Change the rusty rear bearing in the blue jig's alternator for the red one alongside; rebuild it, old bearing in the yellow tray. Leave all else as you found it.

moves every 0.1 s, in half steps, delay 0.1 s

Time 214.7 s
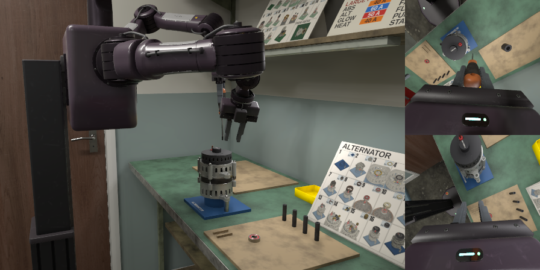C510 R520553516486592535599513505028e514491416 L516526582506600504526495596032e442446604

R454538581469530494500e545444646 L466468577524560479500
R454538578471530493500e525436655 L464480588529570475500
R458542573471528493500e507448658 L460490593535574476500e395534563
R463538562475526493500e491464642 L459494592542574476500e396568572
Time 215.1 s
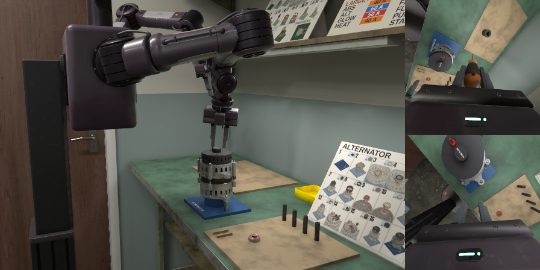C510 R511562533495599515598508481028e524479447 L509520600528595515564470570032e423444612

R469530550481522494500e484480618 L462492589546572478500e396592572
R478524532485516496500e484496586 L467492576544562482500e408600556
R485518517491510497500 L473492560539550485500e424600538
R493510505 L480494541530536491500e443580523
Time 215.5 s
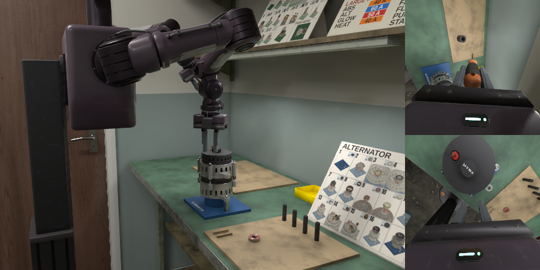C510 R505568544500600501594500466028e521474473 L501519619552582523581444519032e399462627

R499502498500502500500 L485494527523524494500e462558512
L494496512512514496500
L497498502504504499500
L499498498
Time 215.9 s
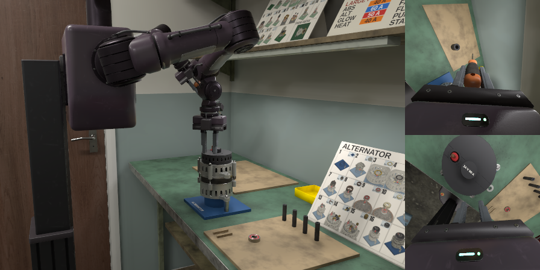C510 R505569544501600500593500464028e520474476 L499519625559577525580439497032e390476630

hold
R498498497
hold
R498498494 L498496494
R499498491 L499496491
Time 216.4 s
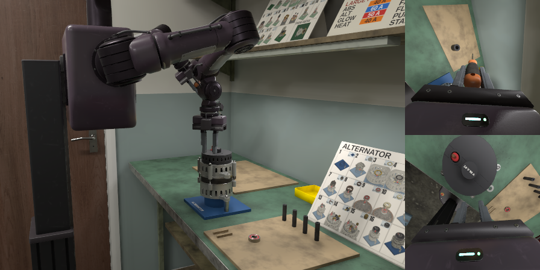C510 R505569544500600500593500464028e520474476 L499519625559577526580440498032e390476630

L500496493
R501500494
hold
hold
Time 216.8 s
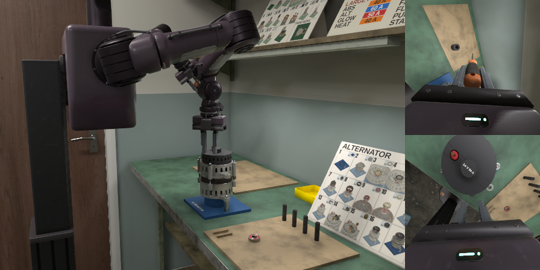C510 R505569543501600500593500464028e520474476 L499518624559577526580440498032e390475630

hold
hold
hold
R499510498
R499524498
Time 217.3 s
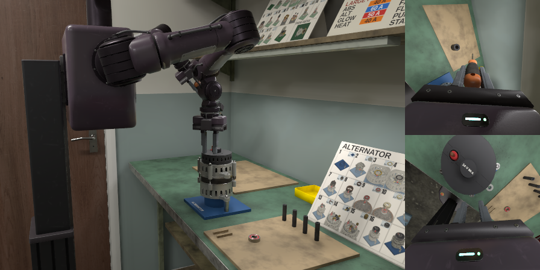C510 R505570543501600500593500464028e520474476 L499519624559577526580440498032e390475630

R499536498
R500546500
R500558500500502500500
R500564500
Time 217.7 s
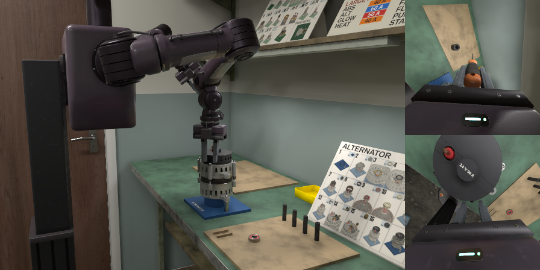C510 R505579544500600500593500464028e521479477 L499519624559577526580440498032e390475630

R501556497e499528516
R501544497
R499530498
R498520497
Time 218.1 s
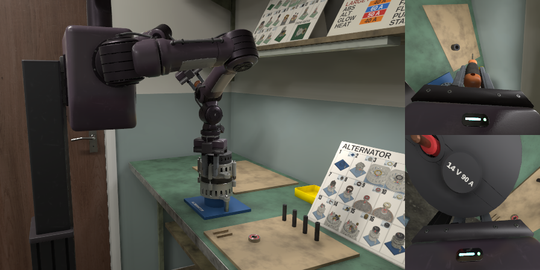C510 R505590544500600500593500463028e521486481 L499519625559577526580440498032e390476630

R498510497
hold
hold
R501498497500500500492
hold
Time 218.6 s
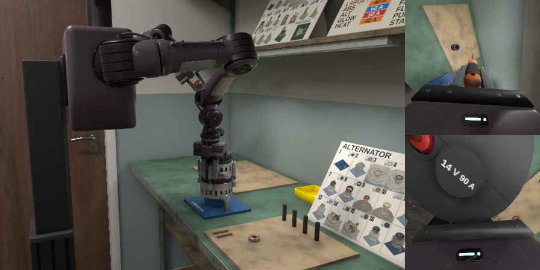C510 R505593544500600500593500463028e521488481 L499519624559577526580440498032e390476630

R498498497
hold
hold
R501498502
